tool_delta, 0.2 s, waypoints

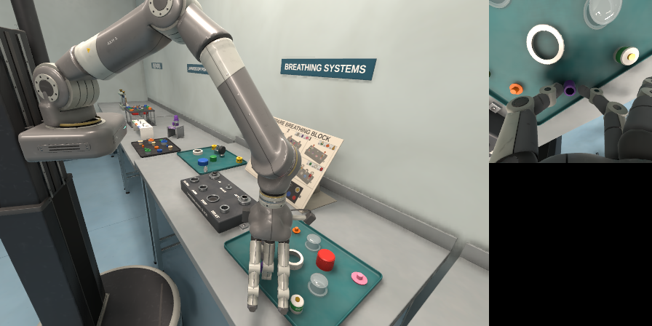R 72 451 428, 0 100 -4, -7 -4 -100, 27, tips 0 -26 176, 30 125 157, 0 24 178, -30 125 157. Base. Camera 487, 2 39 92, 100 -4 0

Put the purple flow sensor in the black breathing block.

R500500500500500500492t500505500i500500500m500496500r500500500
